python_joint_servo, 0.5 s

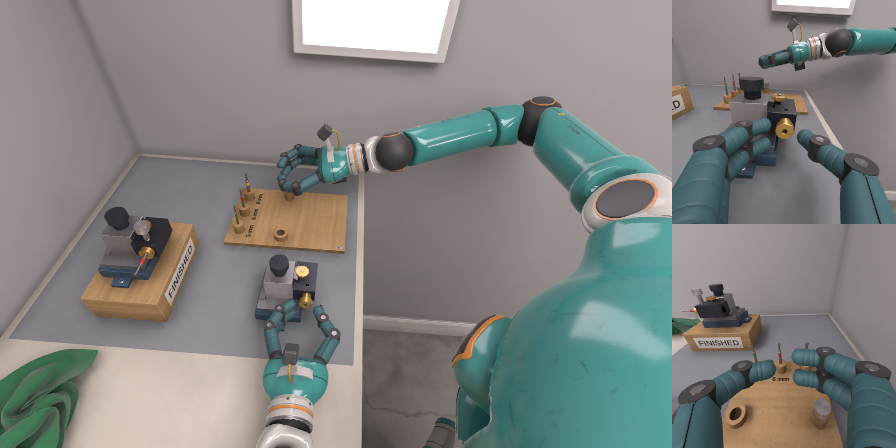R joints 64 76 -51 115 19 -21 154, 623 -170 116, 80 54 -28, 56 -83 0, 15, tips 0 -17 130, 12 15 130, -12 16 130. L joints 34 58 -41 135 14 -16 125, 413 22 55, 52 -85 -13, -85 -52 0, 28, tips 0 23 145, 12 -22 146, -12 -22 146. Torso joints 428. Base. Camera 224 253 587, 35 -59 -73, -83 -56 4
right.servo_j([1.117, 1.331, -0.895, 1.999, 0.338, -0.363, 2.680])
right.gripper.move(0.015)
right.move_thumb(0.000, -0.017, 0.130)
right.move_index(0.012, 0.015, 0.130)
right.move_middle(-0.012, 0.016, 0.130)
left.servo_j([0.590, 1.010, -0.723, 2.350, 0.252, -0.284, 2.183])
left.gripper.move(0.028)
left.move_thumb(0.000, 0.023, 0.145)
left.move_index(0.012, -0.022, 0.146)
left.move_middle(-0.012, -0.022, 0.146)
torso.move(0.428)
base.move(0.000, 0.000, 0.000)

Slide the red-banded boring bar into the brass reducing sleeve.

right.servo_j([0.909, 0.992, -0.676, 1.794, 0.088, -0.255, 2.580])
right.gripper.move(0.016)
right.move_index(0.012, 0.016, 0.130)
left.servo_j([1.011, 1.407, -0.843, 2.370, 0.717, -0.455, 2.195])
left.gripper.move(0.029)
left.move_index(0.012, -0.023, 0.146)
torso.move(0.430)
